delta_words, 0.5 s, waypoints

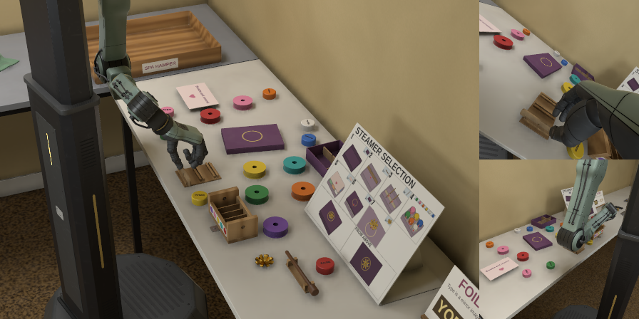R -161 1314 1956, 0 100 0, 93 0 37, 20, tips 20 37 149, 31 76 150, 8 76 150, -13 48 80. Base. Camera 1390, 0 55 83, 100 0 0

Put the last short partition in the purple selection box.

R down 42 away 1 ccw 1 close 1t500501500i500499500m500499500r500501500 B500500500
